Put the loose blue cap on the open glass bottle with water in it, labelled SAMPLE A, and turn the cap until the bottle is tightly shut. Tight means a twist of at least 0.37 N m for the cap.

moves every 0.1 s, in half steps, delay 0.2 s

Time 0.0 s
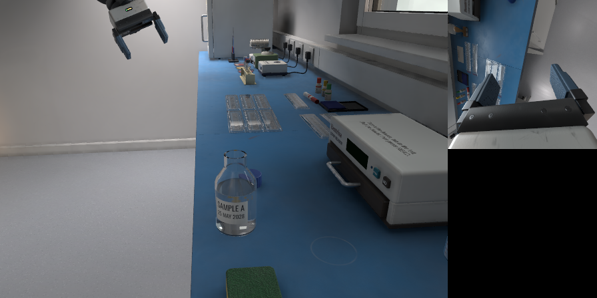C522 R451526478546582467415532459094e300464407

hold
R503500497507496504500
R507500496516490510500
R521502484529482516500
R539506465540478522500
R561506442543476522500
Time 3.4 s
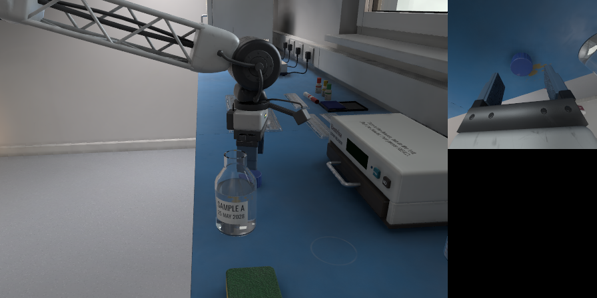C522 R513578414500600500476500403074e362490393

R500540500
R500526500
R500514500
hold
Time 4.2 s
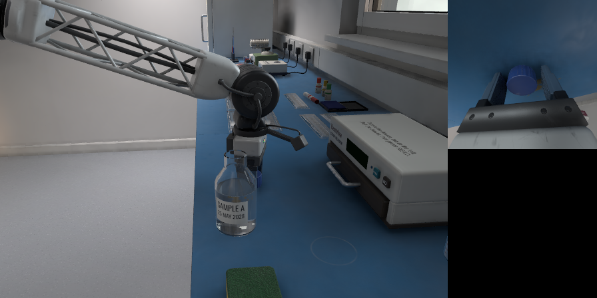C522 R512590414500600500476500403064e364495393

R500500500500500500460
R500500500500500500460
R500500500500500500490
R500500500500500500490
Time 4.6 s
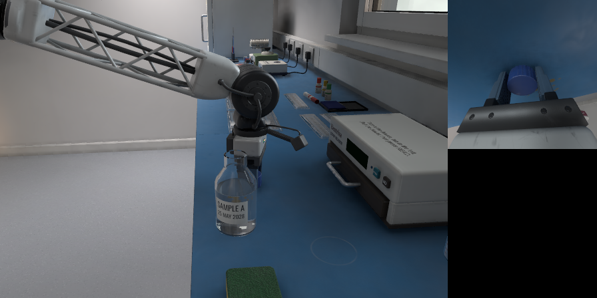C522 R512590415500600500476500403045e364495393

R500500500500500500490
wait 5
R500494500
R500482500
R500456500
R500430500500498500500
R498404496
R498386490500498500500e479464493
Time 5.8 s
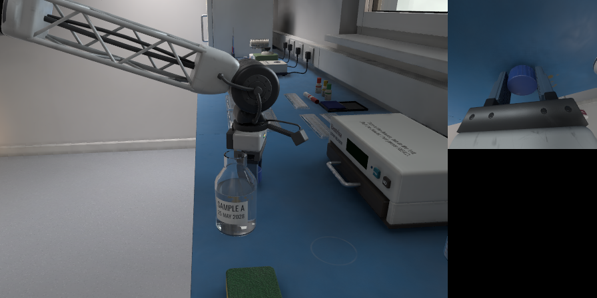C522 R512586414500600500476500403045e363493393

R495378479500498500500e476462488
R491386463e476460482
R483404437e471460472
R477426414500502500500
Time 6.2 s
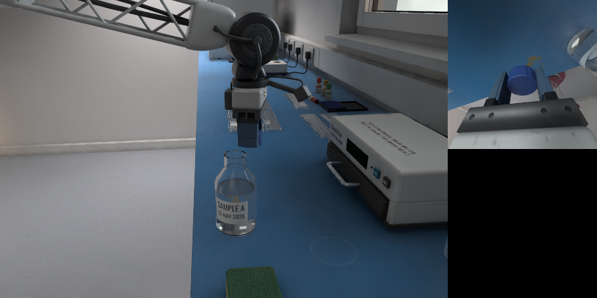C522 R512563412500600500478500403045e359485392

R472458402499504501500
R473478400499504501500
R477498411500504500500
R481502427
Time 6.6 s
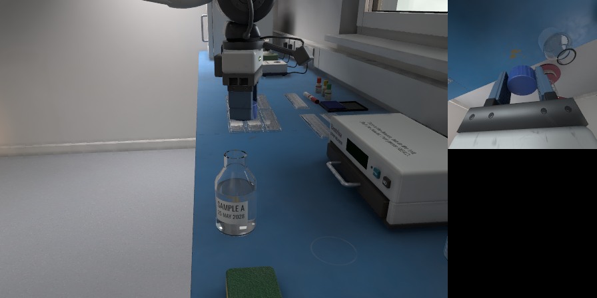C522 R507546396500600500477500403045e352477385

R486506445
R489504462e491504486
R494504478
R498502490
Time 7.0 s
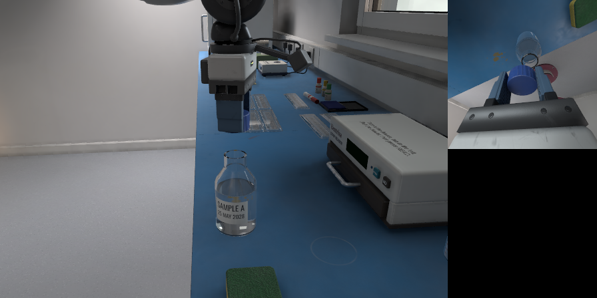C522 R503546380500600500475500403045e348475379

hold
hold
hold
R500500500
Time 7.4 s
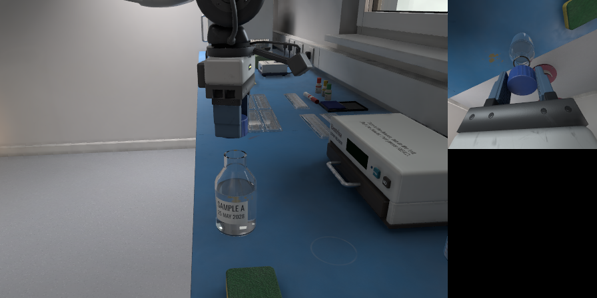C522 R502547376500600500475500403045e347475377

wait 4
R503514500
R506530500
R506540500
R503536500
R501526499
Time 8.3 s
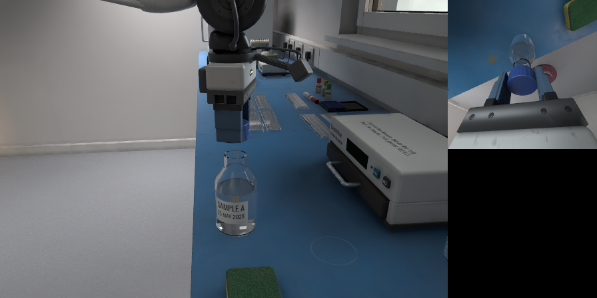C522 R503550376500600500475500403045e348476377

R500516500
R500512500
R500514500
hold
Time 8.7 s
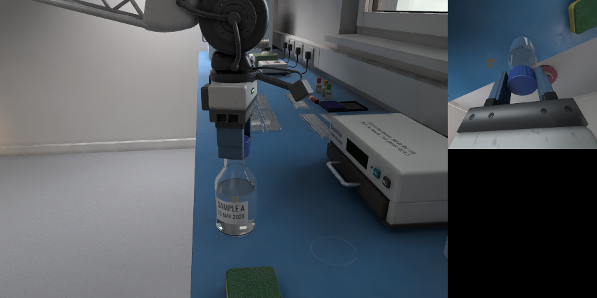C522 R503556376500600500475500403045e349478377

hold
hold
R500508500
R500514500
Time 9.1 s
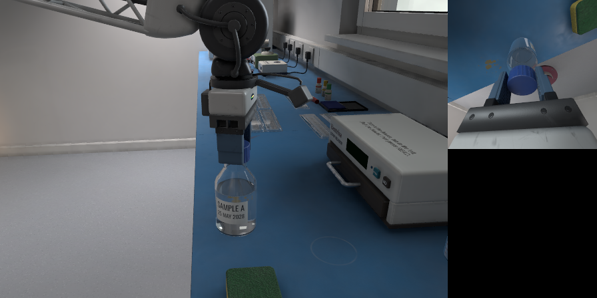C522 R503558376500600500475500403045e350478377

R500518500
R500516500499502501500
R500516500499516501500
R500520500500532500500
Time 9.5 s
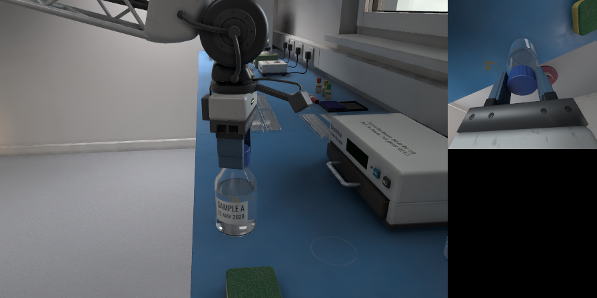C522 R503560376500600500475500403046e350479377

R500522500500550500500
R500522500500564500500e503512500
R499522501500576500500e503514500
R499522501500586500500e503510500
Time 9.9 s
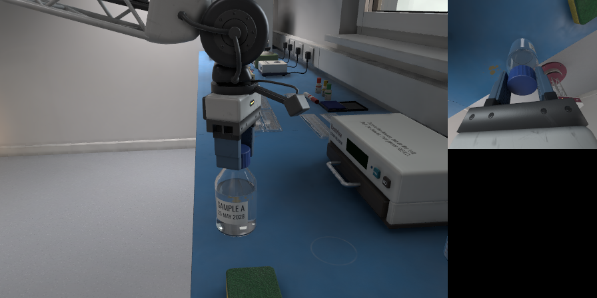C522 R504560376500600500455500411045e350479377

R500522500500590500500e504506501
R500522500500588500500e504506501
R500522500500588500500e503506500
R499522501500590500500e503508500
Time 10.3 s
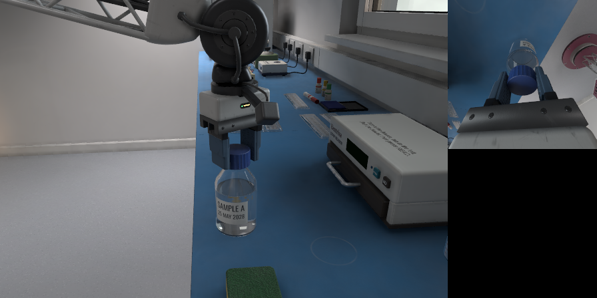C522 R503560376500600500412500452045e350479377

R500522500500590500500
R501522501500588500500
R501522501500588500500
R501522501500590500500
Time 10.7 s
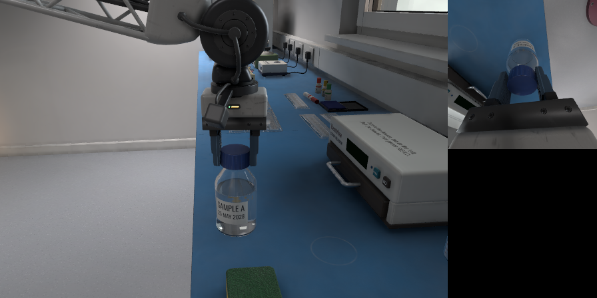C522 R503560376500600500401500515045e350480377

R500522500500590500500e501510499
R500522500500590500500e500512500
R500522500500590500500e501510501
R501522501500588500500e503508500
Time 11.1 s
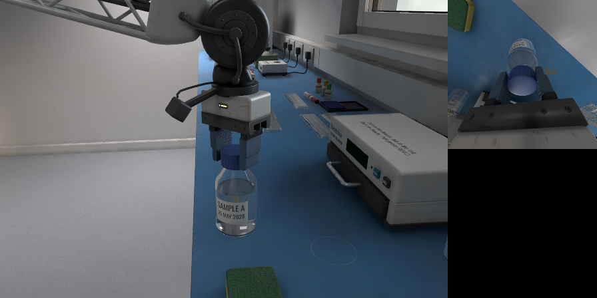C522 R503560376500600500431500572045e350479377

R501522501500588500500e503506500
R500522500500590500500e503506500
R500522500500590500500e503506500
R500522500500590500500e503506500
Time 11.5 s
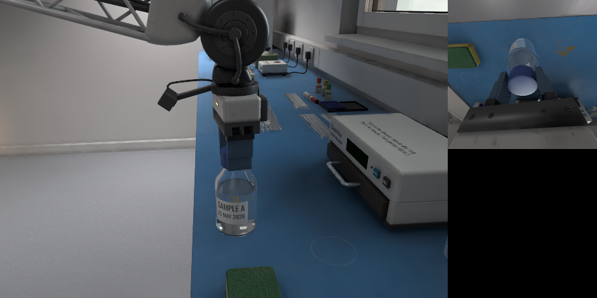C522 R503560376500600500488500599045e350480378

R500522500500588500500e503508500
R500522500500588500500
R500522500500590500500
R500522500500590500500
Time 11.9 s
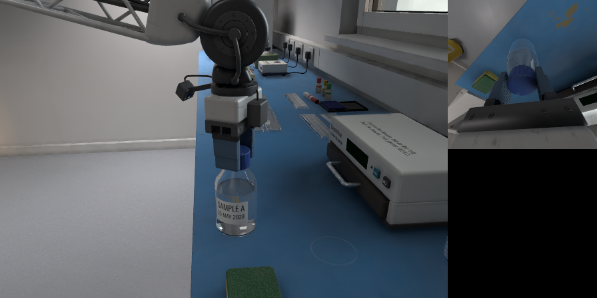C522 R503560376500600500551500586045e350480377

R500522500500590500500
R500522500500590500500e503512500
R500522500500588500500
R500522500500588500500
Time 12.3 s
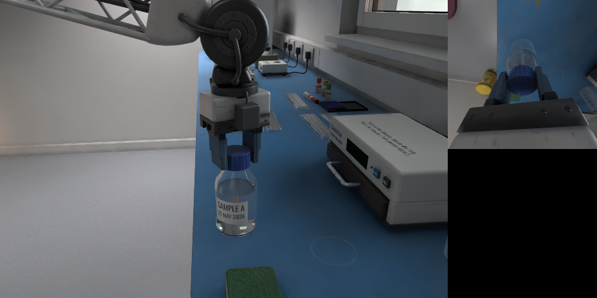C522 R503560376500600500593500537045e350479378

R500522500500590500500
R500522500500590500500
R500522500500590500500e503512500
R500522500500588500500e500514500
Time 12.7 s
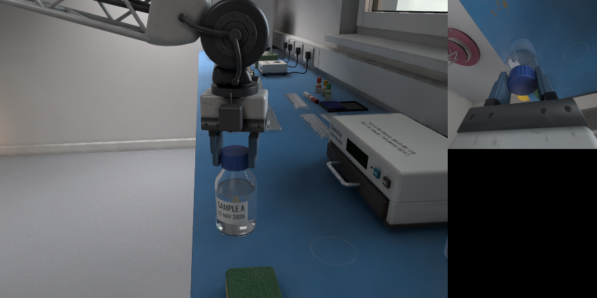C522 R503561376500600500596500473045e350479377

R500522500500588500500
R500520500500586500500
R500512500500574500500
R500504500500554500513
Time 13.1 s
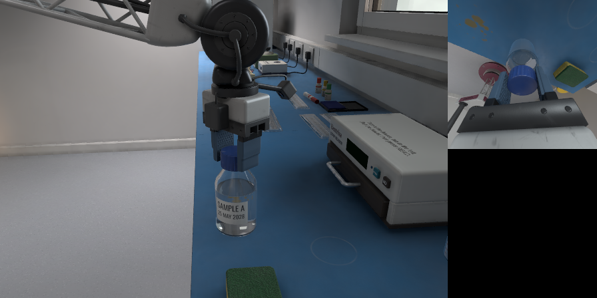C522 R504561376500600500561500420045e350480377

R500502500500530500500
hold
hold
hold
